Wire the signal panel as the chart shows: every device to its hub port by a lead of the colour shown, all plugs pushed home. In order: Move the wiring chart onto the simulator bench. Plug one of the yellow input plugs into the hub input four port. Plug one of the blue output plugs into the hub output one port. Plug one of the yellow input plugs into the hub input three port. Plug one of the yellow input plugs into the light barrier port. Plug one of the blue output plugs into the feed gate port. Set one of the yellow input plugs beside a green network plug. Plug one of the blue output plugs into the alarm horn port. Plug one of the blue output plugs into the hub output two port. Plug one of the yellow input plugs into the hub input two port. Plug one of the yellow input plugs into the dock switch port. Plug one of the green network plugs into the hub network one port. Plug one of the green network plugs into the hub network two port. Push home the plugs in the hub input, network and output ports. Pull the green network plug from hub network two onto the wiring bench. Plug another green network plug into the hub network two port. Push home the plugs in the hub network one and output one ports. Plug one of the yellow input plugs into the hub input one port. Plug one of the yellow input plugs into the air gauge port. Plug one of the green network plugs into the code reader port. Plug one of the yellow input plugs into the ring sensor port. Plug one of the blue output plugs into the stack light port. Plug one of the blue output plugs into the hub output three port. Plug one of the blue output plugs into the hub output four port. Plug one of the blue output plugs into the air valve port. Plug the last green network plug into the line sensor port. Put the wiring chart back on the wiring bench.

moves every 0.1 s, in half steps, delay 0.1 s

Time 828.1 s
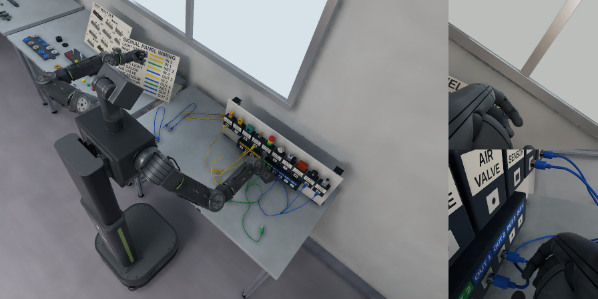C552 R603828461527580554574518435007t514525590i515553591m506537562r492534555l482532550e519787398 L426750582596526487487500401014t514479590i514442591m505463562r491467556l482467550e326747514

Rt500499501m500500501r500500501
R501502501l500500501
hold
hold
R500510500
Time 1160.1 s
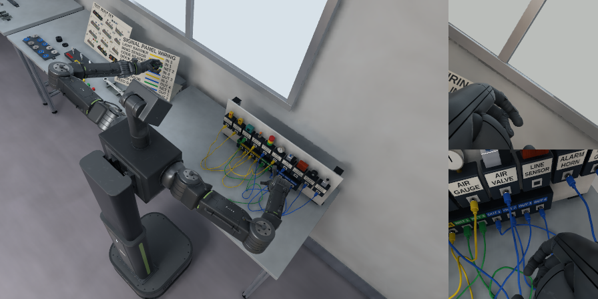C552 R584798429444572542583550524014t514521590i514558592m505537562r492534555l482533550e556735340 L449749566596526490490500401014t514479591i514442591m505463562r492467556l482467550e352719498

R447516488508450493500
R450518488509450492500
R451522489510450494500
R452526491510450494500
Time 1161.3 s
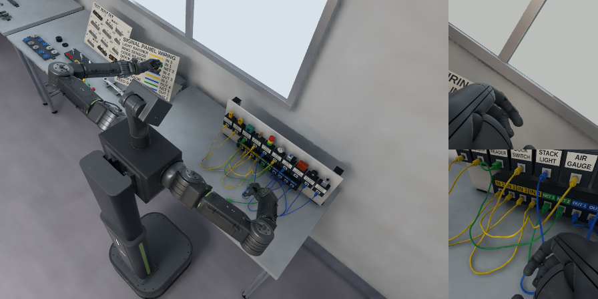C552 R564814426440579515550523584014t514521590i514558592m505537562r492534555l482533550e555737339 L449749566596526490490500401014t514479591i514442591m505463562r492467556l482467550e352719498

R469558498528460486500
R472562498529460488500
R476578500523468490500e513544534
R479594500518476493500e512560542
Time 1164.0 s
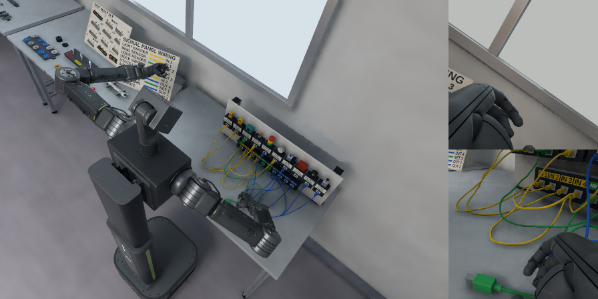C552 R558840425443581514524500597014t514521590i514558592m505537562r492534555l482533550e567755343 L458749558596526490490500401014t514479591i514442591m505463562r492467556l482467550e361719490

R467500526 B500485500
R468498525 B500486500
R469498522 B501486500
R473498521 B501488500
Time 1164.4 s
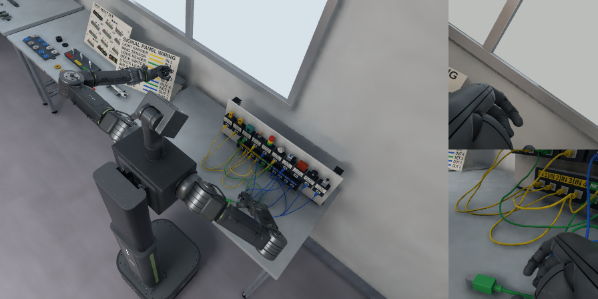C552 R558840425443581514524500597014t514521590i514558592m505537562r492534555l482533550e573756342 L463749554596526490490500401014t514479591i514442591m505463562r492467556l482467550e366719486

R477498517 B500490500
R482500513 B500493500
R485498510 B500495500
B500497500
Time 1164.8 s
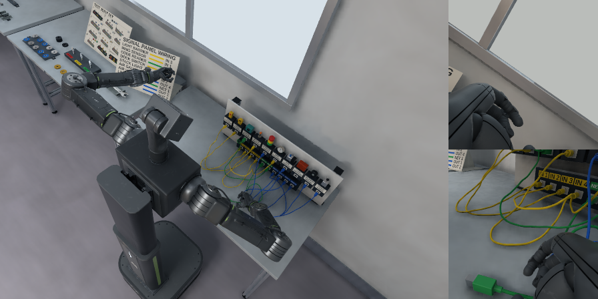C552 R558840425443581514524500597014t514521590i514558592m505537562r492534555l482533550e577757341 L466749551596526490490500401014t514479591i514442591m505463562r492467556l482467550e370719483

hold
hold
hold
R475502505500492500500
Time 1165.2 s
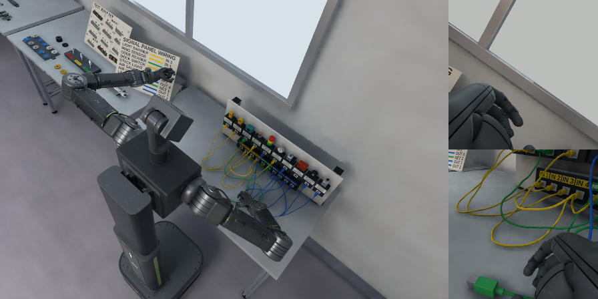C552 R557840426443581514524500597014t514521590i514558592m505537562r492534555l482533550e578757341 L467749551596526490490500401014t514479591i514442591m505463562r492467556l482467550e370719483

R455508512500486500500
R443516517500482500500
R445522516500484500500
R459530511500488500500
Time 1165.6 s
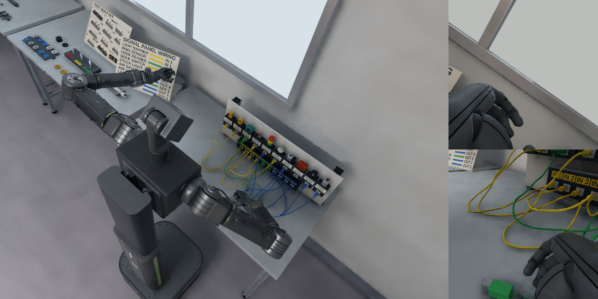C552 R551841428442581511518500598014t514521590i514558592m505537562r492534555l482533550e578758344 L467749551596526490490500401014t514479591i514442591m505463562r492467556l482467550e370719483

R473532505
R486530502
R492524499
R496516498
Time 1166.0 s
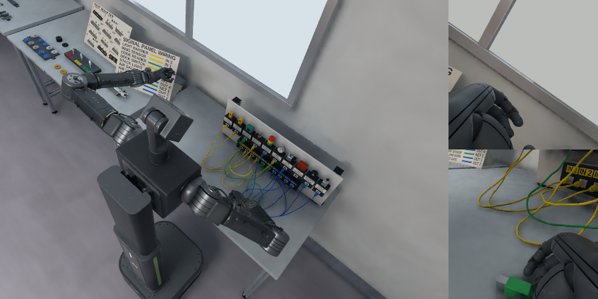C552 R547846429442581508514500599014t514521590i514558592m505537562r492534555l482533550e577762347 L467749551596526490490500401014t514479591i514442591m505463562r492467556l482467550e370719483

hold
hold
Rt500503500i500497500
Rt501505500i501495500
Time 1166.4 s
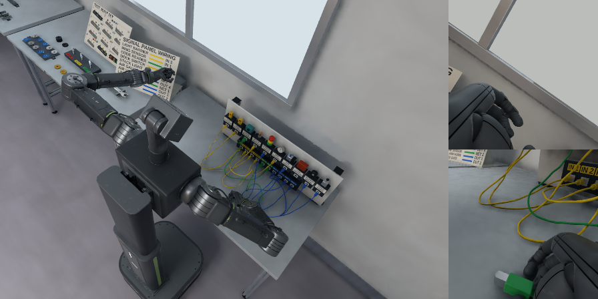C552 R547847429442581508514500599014t514521590i514558592m505537562r492534555l482533550e577764347 L466749551596526490490500401014t514479591i514442591m505463562r492467556l482467550e370719483

Ri501495500
Rt500498500i501495500
Rt499497500i500495500
Ri500495500
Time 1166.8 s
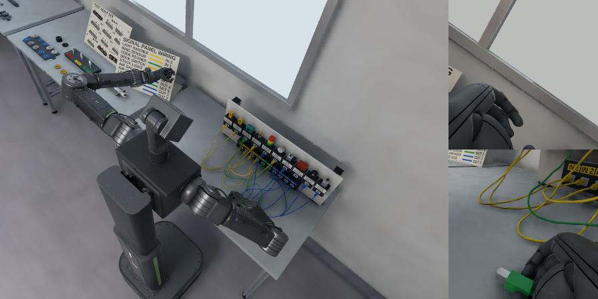C552 R547847429442581508514500599009t515523590i515552592m505537562r492534555l482533550e577764347 L466749551596526490490500401014t514479591i514442591m505463562r492467556l482467550e370719483

Ri500495500
Ri501495500
Ri501495500
Ri501495499
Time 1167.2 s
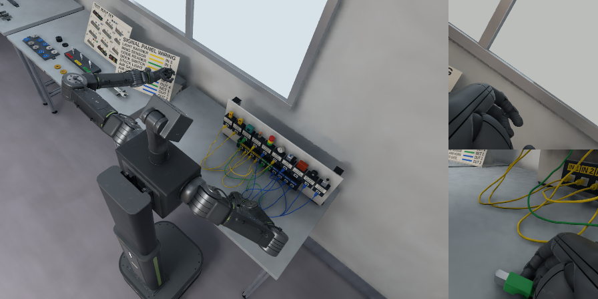C552 R547847429442581508514500599007t514521590i516546592m505537562r492534555l482533550e577764347 L466749551596526490490500401014t514479591i514442591m505463562r492467556l482467550e370719483

Rt500504499i500497498
Rt500509498i501494496m500500497r500500498l500500498
Rt501512496i502491494
Rt501511496i502489494r500500498
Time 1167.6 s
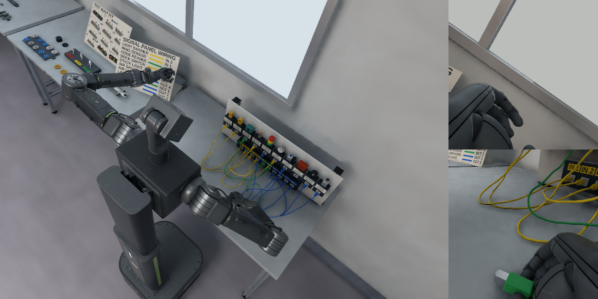C552 R547847429442581508514500599005t515524591i516546592m506537561r492534554l482533549e577764347 L466749551596526490490500401014t514479591i514442591m505463562r492467556l482467550e370719483

Ri503488493m500500497r500500498l501500498
Rt500511495r500500498
Rm500500497r500500498l500500498
hold
Rm500500497r500500498l500500498
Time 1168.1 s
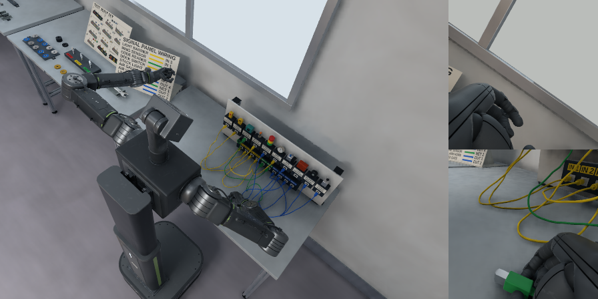C552 R547847429442581508514500599004t515525591i515546593m506537557r492534551l483533546e577764347 L466749551596526490490500401014t514479591i514442591m505463562r492467556l482467550e370719483

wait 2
Ri503487492m500501498r500501498l500501499
Re491512492
Re484520485
Re476530476
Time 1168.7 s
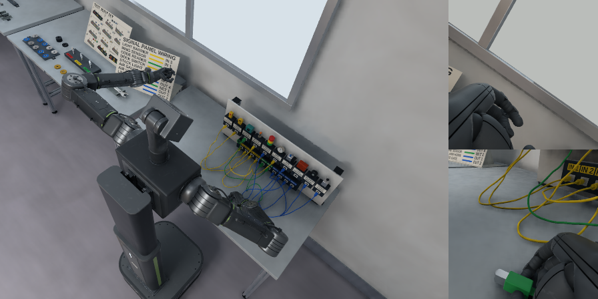C552 R547847429442581508514500599004t515525591i515546593m506538553r492535548l482534544e577764347 L466749551596526490490500401014t514479591i514442591m505463562r492467556l482467550e370719483

Rr500501499l500501499e471534472
Re467540471
Re461542470
R499502498e458544470
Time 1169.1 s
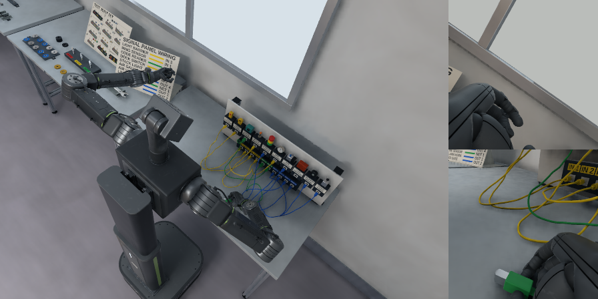C552 R547847429442581508514500599004t515525591i515546593m506538553r492536548l482535543e573768343 L467749551596526490490500401014t514479591i514442591m505463562r492467556l482467550e370719483

R500490497e465532472
R502472496e482508473
R512438495499502498500t501510495i503488493r499501499
R520408493499506498500t501506497i502491495
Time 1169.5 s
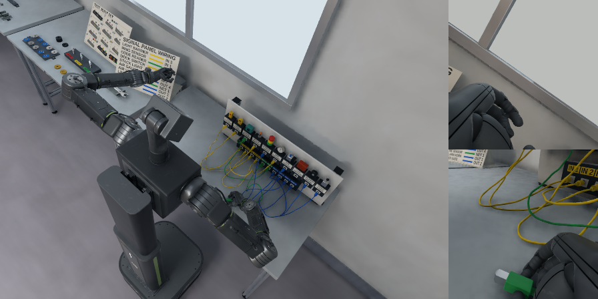C552 R547845429442581508514500599004t515525591i515546593m506538553r492536547l482535543e568773339 L467750551596526490490500401014t514479591i514442591m505463562r492467556l482467550e370719483

R527402495497518500500t501505497i502492495
R530412495494530502500t500506497i502491495
R530428498491542505500t500507497i501489494
R531436500491548505500t500508496i500488493
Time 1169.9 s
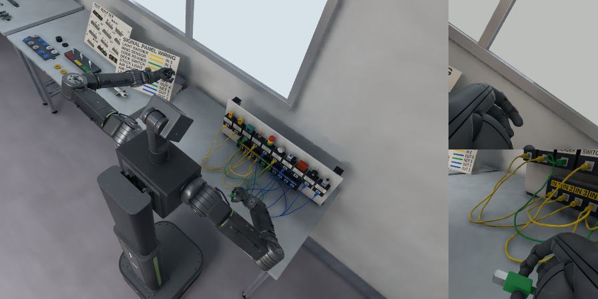C552 R551832429443581512523502597004t515525591i518546593m506538553r491536547l482535543e571765335 L467749551596526490490500401014t514479591i514442591m505463562r492467556l482467550e370719483

R533440501490550506500t501509495i500488492
R533440501490552506500t502511494i503487491
R533442501491552508500
R533442501491552508500t501510495
